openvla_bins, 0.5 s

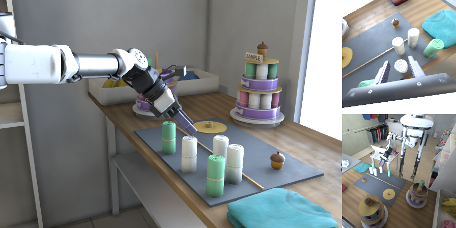R 50 32 892, 66 69 28, 10 30 -95, 51. Base. Camera 449, 0 -95 -31

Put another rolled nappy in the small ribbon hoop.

128 142 133 128 130 128 117 128 128 128
